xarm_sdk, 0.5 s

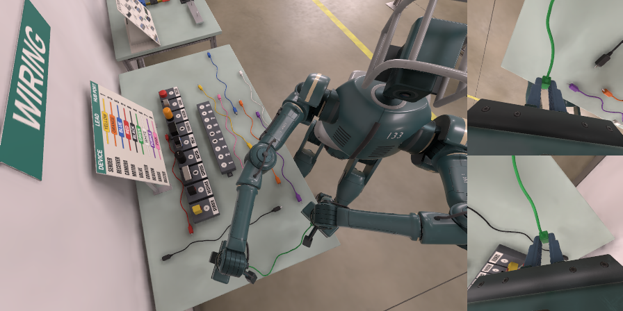R 664 -262 896, 6 -26 -96, 98 21 0, 15. L 388 -20 891, -18 6 -98, -36 -93 0, 15. Base. Camera 663 -165 1740, -40 -26 -88, -47 88 -5
right.set_servo_cartesian([663.8, -261.6, 895.9, 179.8, 15.3, 101.9])
right.set_gripper_position(115)
left.set_servo_cartesian([388.3, -20.5, 891.4, 179.8, 10.8, -21.1])
left.set_gripper_position(115)
base.move(0.0, 0.0, 0.0)

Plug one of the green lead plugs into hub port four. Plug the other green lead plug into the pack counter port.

right.set_servo_cartesian([642.1, -244.6, 913.9, 179.8, 3.3, 83.9])
right.set_gripper_position(0)
left.set_servo_cartesian([409.0, -14.6, 907.7, 179.8, -1.6, -14.7])
left.set_gripper_position(0)
base.move(-0.2, 0.1, 0.0)
